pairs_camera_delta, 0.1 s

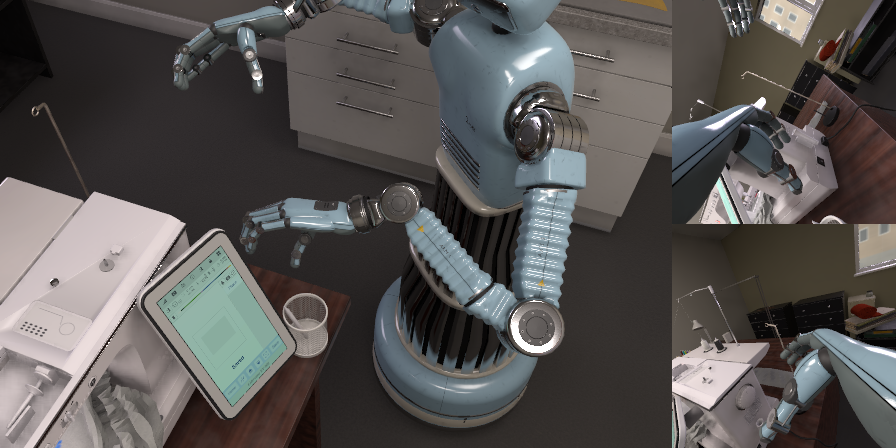R -197 -238 1194, -8 99 -8, -100 -7 6, 108, tips 16 23 126, 25 155 127, 7 155 127, -11 156 122, -28 156 103. L -107 47 1260, -38 81 44, 92 38 10, 66, tips 16 -49 130, 25 -131 128, 7 -130 128, -11 -131 123, -27 -131 106. Camera 1947, 0 -64 -77

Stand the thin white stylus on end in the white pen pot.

R: position x=+0 y=+0 z=+0 rotation rx=+0.0 ry=-0.1 rz=-0.1 | L: position x=+0 y=-2 z=+1 rotation rx=+0.1 ry=+0.0 rz=+0.0 grip=+4 thumb thumb_x=+0 thumb_y=+3 thumb_z=-2 index index_x=+0 index_y=-1 index_z=+0 middle middle_x=+0 middle_y=-2 middle_z=+0 ring ring_x=+0 ring_y=-2 ring_z=-1 little little_x=-1 little_y=-5 little_z=-1
